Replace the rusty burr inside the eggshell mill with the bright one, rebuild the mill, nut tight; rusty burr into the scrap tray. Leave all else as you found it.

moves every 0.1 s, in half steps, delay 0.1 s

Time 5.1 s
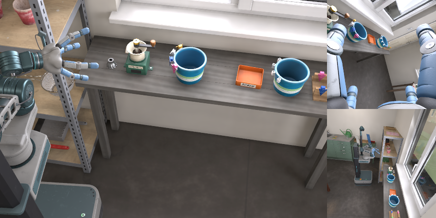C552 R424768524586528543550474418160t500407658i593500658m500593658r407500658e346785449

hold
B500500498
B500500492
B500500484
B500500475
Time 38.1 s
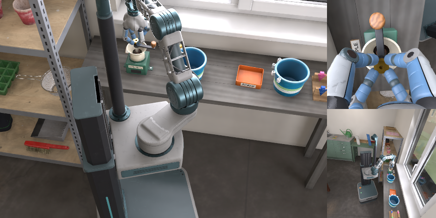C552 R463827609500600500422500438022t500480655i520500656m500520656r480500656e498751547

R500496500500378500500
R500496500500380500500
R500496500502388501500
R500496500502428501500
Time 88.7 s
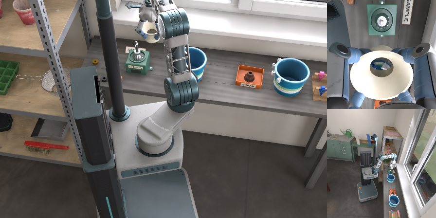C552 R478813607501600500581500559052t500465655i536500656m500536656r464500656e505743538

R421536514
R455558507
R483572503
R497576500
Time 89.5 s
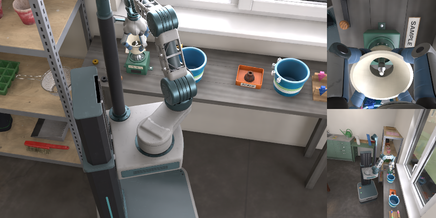C552 R463834609500600500581500559052t500465655i536500656m500536656r464500656e495748548

hold
hold
R500508500
R500518500
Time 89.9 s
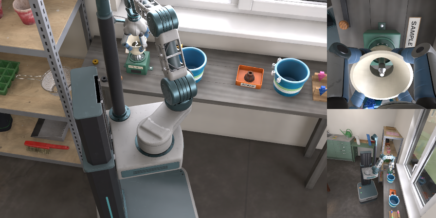C552 R463834609500600500581500559052t500465655i536500656m500536656r464500656e495748548

R500528500
R500532500
R500530500
R500522500
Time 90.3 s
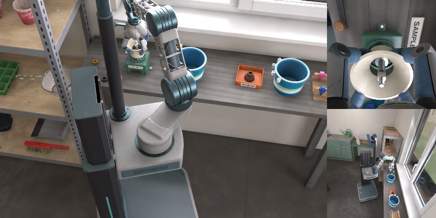C552 R463841609500600500581500559052t500465655i536500656m500536656r464500656e494749549

R500516500
R500516497
R498514499
R500510500
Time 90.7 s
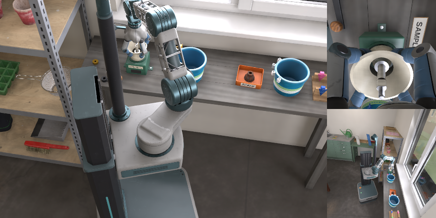C552 R463845609500600500581500559052t500465655i536500656m500536656r464500656e494750550

R500504500t500528487m499453471
hold
hold
hold
R500500500500504500500t500515495i474500489m500474489r526500489
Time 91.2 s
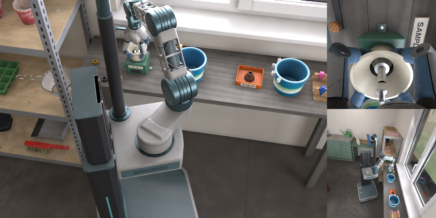C552 R463846609500600500581500559052t500465655i536500656m500536656r464500656e494751551

R500498500500506500500t500501500i500500499m500501500r499500500
Rt500498500i502500500m500502500r498500500
R500496500500502500500t500496500i503500500m500503500r496500500
R500494500t500489500i511500500m500510500r490500500
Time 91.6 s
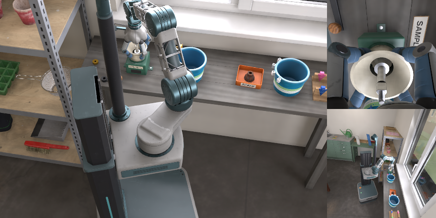C552 R463846609500600500582500557058t500462656i539500656m500539656r461500656e494751551

R500490500t500473501i526500500m500526500r474500500
R501478498t500469501i533500500m500532500r469500500
R501460498t500482501i520500501m500520501r481500501
R500428500t500495500i507500500m500507500r493500500
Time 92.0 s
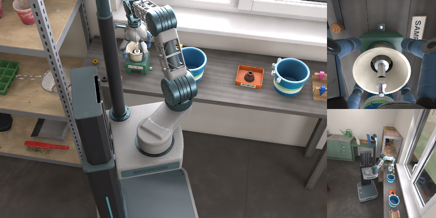C552 R463842609500600500583500556114t500433657i566500657m500566657r435500657e494750550

R498402499t500502500m500499500
R494396495i498500500r501500500
R483408490t500507500i493500500m500494500r507500500
R458448477t500513500i487500500m500487500r513500500
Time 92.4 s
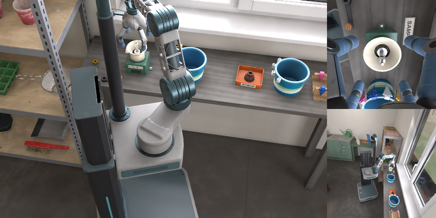C552 R463825609500600501583500556116t500432657i568500657m500568657r432500657e496746546

R430492464t500513500i487500500m500487500r513500500
R408532453498498499500t500512500i487500500m500488500r512500500
R399556446t500512500i488500500m500488500r512500500
R399570446500498500500t500512500i488500500m500488500r512500500
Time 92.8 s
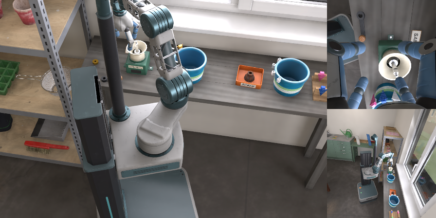C552 R447823601500600500582500557085t500449657i553500657m500553657r447500657e490745543

R403576446t500512500i488500500m500488500r512500500
R419590455500496503500t500506500i488500500m500488500r511500500
R436600466t500504500i495500500m500495500r505500500
R459596478t500503500i496500500m500495500r504500500
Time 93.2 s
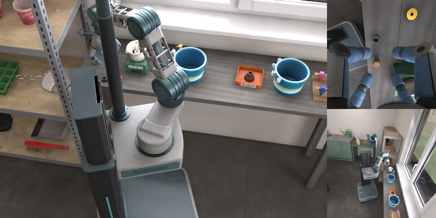C552 R428841590501600500581500558058t500461657i538500657m500539657r461500657e478748545

R478582486t500508497i488500496m500488496r512500496
R491560496t500502500i498500500m500498500r502500500e486526512
R498538499t500510497i485500495m500485495r515500495e493520510
R502518501t500497502i504500502m500504502r496500502
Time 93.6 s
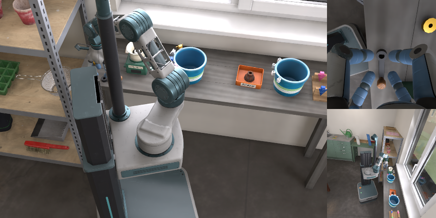C552 R423857588500600500581500558046t500467656i532500656m500532656r468500656e471753548

hold
hold
hold
R503512500
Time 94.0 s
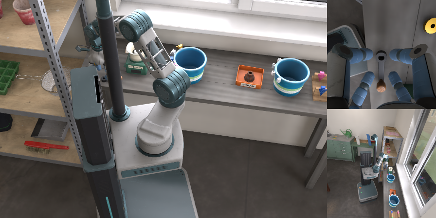C552 R423858588500600500581500559051t500465658i534500657m500535657r465500657e471754549

R503526500
R503536500
R500536500
R500530500
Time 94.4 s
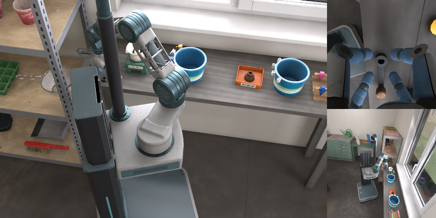C552 R423864588500600500581500559052t500464658i535500657m500535658r465500657e469756550

R500520500t500506500i494500500m500494500r506500500
R501512498t500512500i488500500m500488500r512500500
R501508498t500513500i488500500m500488500r512500500
Rt500513500i488500500m500487500r512500500
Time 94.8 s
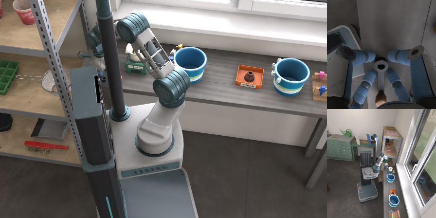C552 R423868588500600500581500559036t500473658i527500658m500528658r472500658e468758551

R500500500t500504498i494500498m500494498r506500498
Rt500515491i476500487m500476487r524500487
Rt500527482i461500471m500460470r539500471
R500498500t500525485i463500474m500463473r537500474
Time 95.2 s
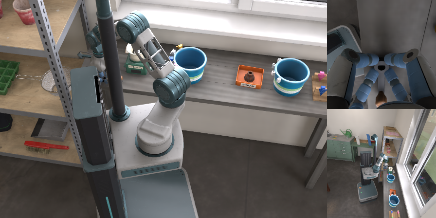C552 R423868588500600500581500559021t500480656i520500657m500521657r480500656e468758551

R500484500t500521488i467500478m500466477r533500478
R502466501
R504436501
R508408503
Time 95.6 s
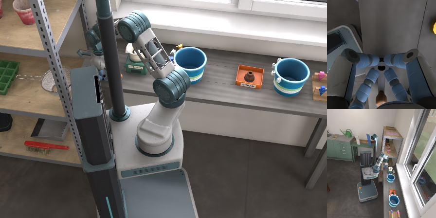C552 R424863588500600500581500559020t500481656i520500656m500520656r480500656e469757551

R517388510t500524485i463500473m500462472r537500473
R530382517t500527482i459500468m500458467r541500468
R547386524t500529481i456500464m500455463r544500464
R562396533t500529481
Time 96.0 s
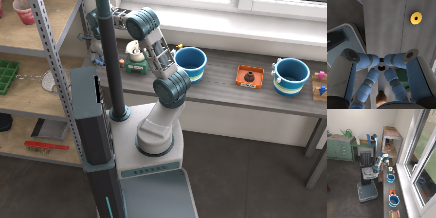C552 R428840590499600501581500559020t500481655i519500656m500520656r480500656e477749545

R578412542m500455462
R591430549
R597450554
R595468552
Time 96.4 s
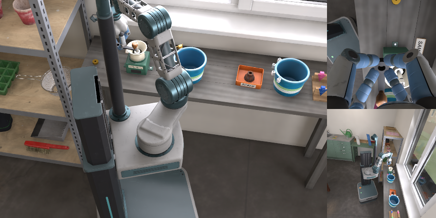C552 R445823600499600500581501559020t500481655i519500656m500520656r480500656e488745543

R583486546500500497500
R566500536
R540512519
R520518510
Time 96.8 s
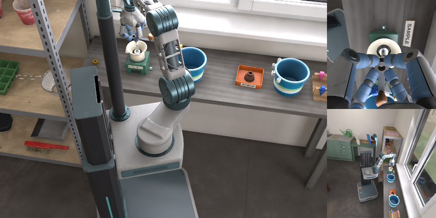C552 R462821609500600500581500559020t500481655i519500656m500520656r480500656e495746545

R508512503
hold
hold
hold
R498506499
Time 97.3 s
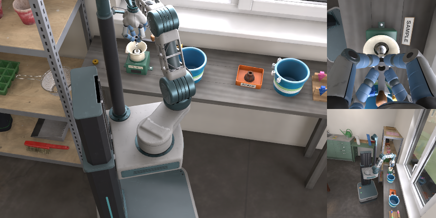C552 R463823609500600500581500559020t500481655i519500656m500520656r480500656e496746546

R498512499
R498516499
R500520500
R500518500
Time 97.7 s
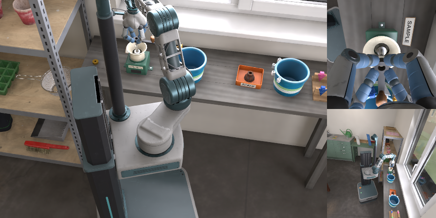C552 R463825609500600500581500559020t500481655i519500656m500520656r480500656e495746546

R501516498
R501512498
R500512500
R500512500t500528482m500455461r544500463
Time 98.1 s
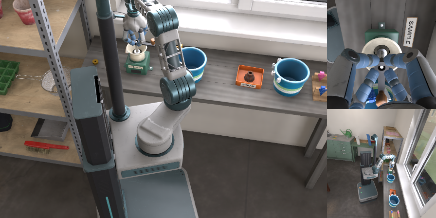C552 R463829609500600500581500559020t500481655i519500656m500520656r480500656e495747547

R500512500
R500510500
R500508500
hold
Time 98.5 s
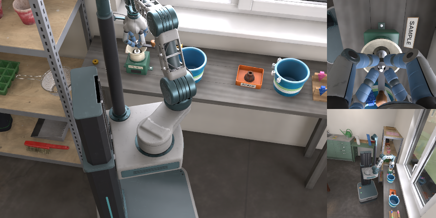C552 R463831609500600500581500559020t500481655i519500656m500520656r480500656e495747547

hold
R501500498
hold
Rt500522488i465500475m500463473r536500475
R500498500500502500500t500508496i487500493m500486493r513500493
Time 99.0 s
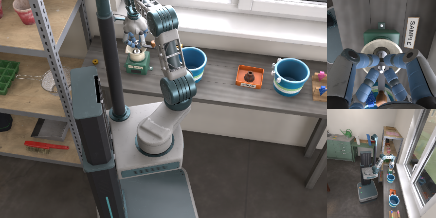C552 R463832609500600500581500559020t500481655i519500656m500520656r480500656e495747547

R500498500500506500500t500499500i501500500m500501500r499500500
R500496500t500497500i503500500m500503500r497500500
R498492499t500495500i505500500m500504500r496500500
R500480500t500486501i514500500m500513500r487500500
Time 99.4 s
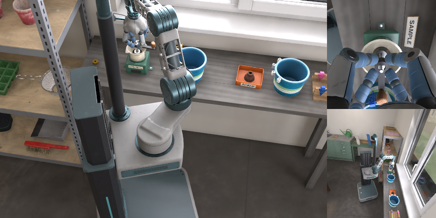C552 R463832609500600500583500556026t500478656i522500656m500523657r477500657e495747547

R500466500
R498446499500496500500t500492501i509500501r491500501
R493434500500492500500t500497501i504500501r496500501
R473450503498482499500
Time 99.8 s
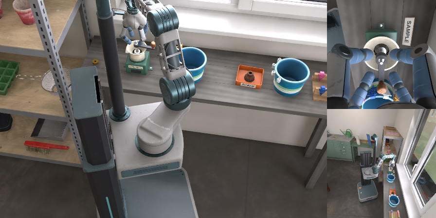C552 R463823609500600500581500558051t500465657i535500657m500535657r465500657e496746546

R449480505498470499500t500499500m500501500
R430516508500456500500t500499500i501500500r499500500
R420540511500442500500
R416554510500432500500
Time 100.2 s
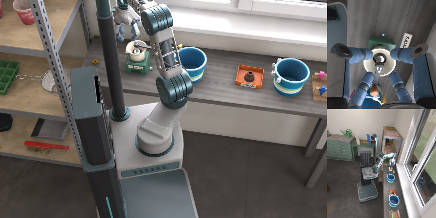C552 R451821611500600500564500577053t500464657i536500657m500536657r464500658e490747548

R416556510500428500500
R420556508502426501500
R420556511502424501500
R419556510502422501500
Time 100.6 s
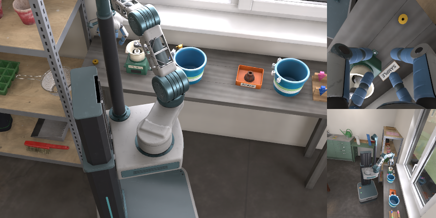C552 R434833613500600500515500599053t500464657i536500657m500536657r464500658e478753556

R419556510502424501500
R422558508502430501500
R429562510502438501500
R445564507500450500500
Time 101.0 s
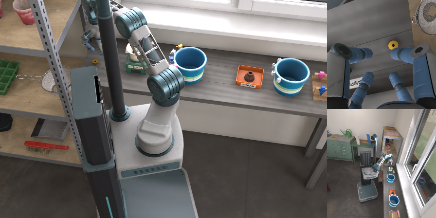C552 R417845615500600500462500593053t500464657i536500657m500536657r464500658e465762562

R460560503500462500500e467542515
R479548502502476501500e484532508
R492532501502486501500
R499514502502494501500
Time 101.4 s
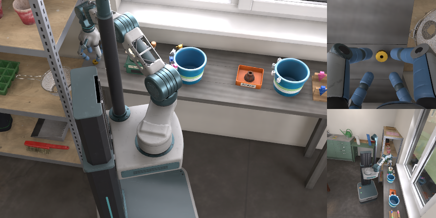C552 R410857616500600499440501580053t500464657i536500657m500536657r464500658e457771565

hold
hold
hold
R501512498
R501526498
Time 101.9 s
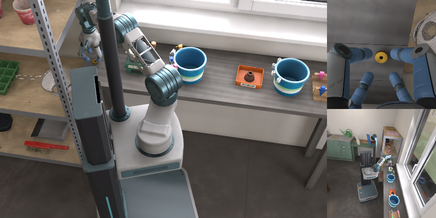C552 R409858616500600500439500579053t500464657i536500657m500536657r464500658e457772566

R501536498
R501538498
R500530500
R500520500t500506500i494500500m500495500r506500500
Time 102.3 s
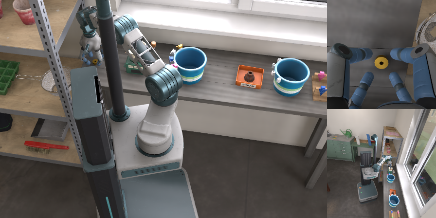C552 R410865616500600500439500579053t500464657i536500657m500536657r464500658e456774567

R500512500t500512500i488500500m500489500r512500500
R500506500t500512500i488500500m500489500r512500500
Rt500512500i488500500m500488500r513500500
Rt500505500i490500500m500489500r506500500
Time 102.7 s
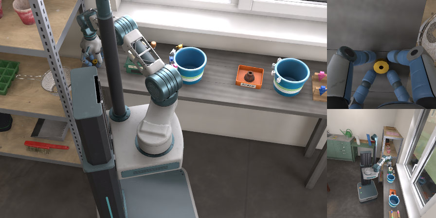C552 R409868616500600500439500579034t500474658i527500658m500528657r473500658e456776567

R501500498t500506500i495500500m500495500r506500500
Rt500513493i481500489m500482490r520500489
R501500498t500525484i464500475m500464475r538500474
R500484500500496500500t500533475i453500459m500453459r548500458
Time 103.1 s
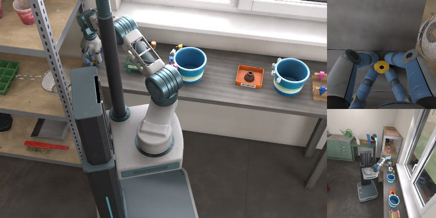C552 R410868616500600500439500579024t500480658i521500658m500523658r478500658e456775567

R502464501500490500500t500532477i454500461m500454461r547500460
R506446499500474500500t500531479
R511436498500460500500
R520432497500448500500
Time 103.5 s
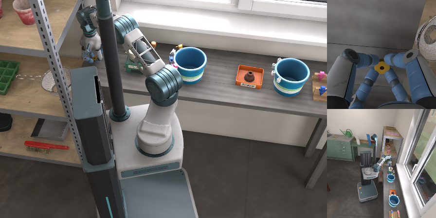C552 R410861616500600500432500573021t500481656i520500657m500522657r480500657e457772566

R527434497500440500500
R535440496500434500500
R544446495500428500500
R549452494498424499500
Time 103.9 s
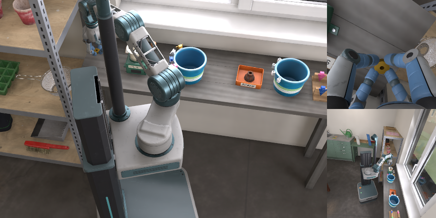C552 R415848615499600500408499538021t500481656i520500657m500522657r480500657e463766563

R553456492500420497500
R555460493501418498500
R559460491500416500500
R560462492498416499500
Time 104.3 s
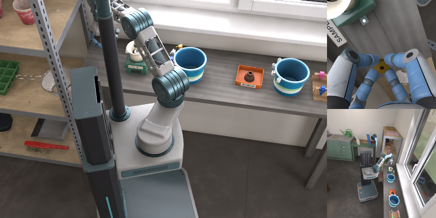C552 R427838614500600501402500481021t500481656i520500657m500522657r480500657e472760559

R559462494498416499500
R558462492500416500500
R558460492500418500500
R559460491501422498500t500530480
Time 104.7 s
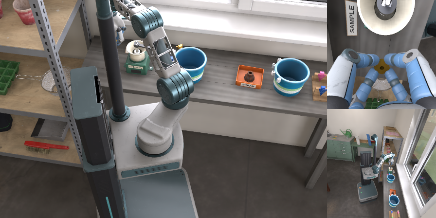C552 R439830612500600500431500427021t500481656i520500657m500522657r480500657e482755555

R558462492501424498500
R560464492498428499500
R560466492498434499500
R560480492500442500500
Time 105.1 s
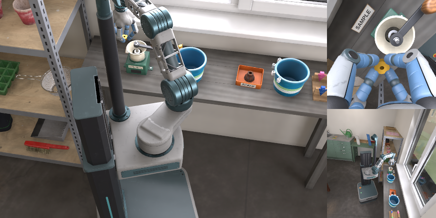C552 R452822611500600500481500402021t500481656i520500657m500522657r480500657e491751550

R558496492500450500500
R540514497498466499500
R517522497498478499500t500530481m500454460
R504516498
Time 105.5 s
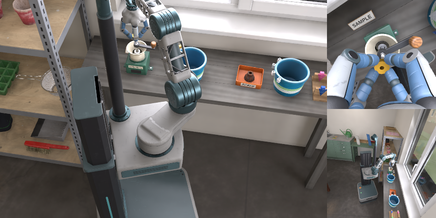C552 R463820609500600500517500401021t500481656i520500657m500522657r480500657e498750546

hold
R500500500
R499500502500500500500
R500500500
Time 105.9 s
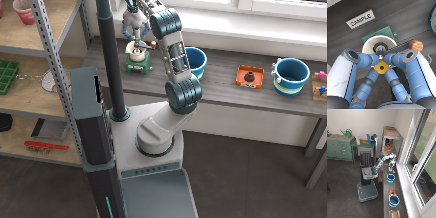C552 R464823609500600500521500402021t500481656i520500657m500521657r480500657e498750546

R500504500
R497510500
R496512502
R499510502
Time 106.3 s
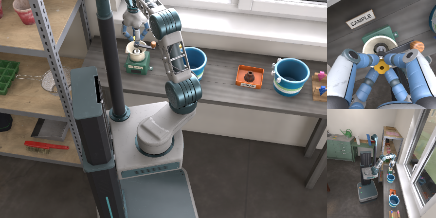C552 R463824609500600500521500402021t500481656i520500657m500521657r480500657e498750547

R500508500
R501510498
R501510498
R500510500
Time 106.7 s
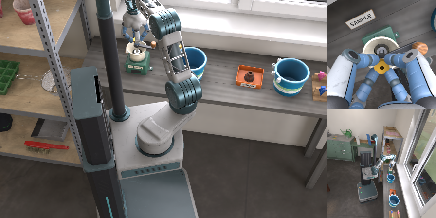C552 R463826610500600500521500402021t500481656i520500657m500521657r480500657e497751547

hold
hold
R500502500502522501500
R500502500502548501500
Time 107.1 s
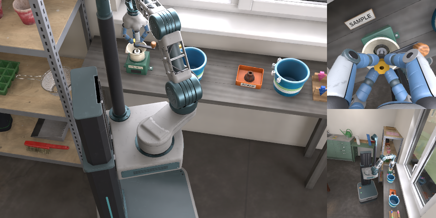C552 R463827610500600499521499402021t500481656i520500657m500521657r480500657e497751547

R500502500500578500500
R500502500500602500500e500502500
R500502500500616500500
R500502500500618500500
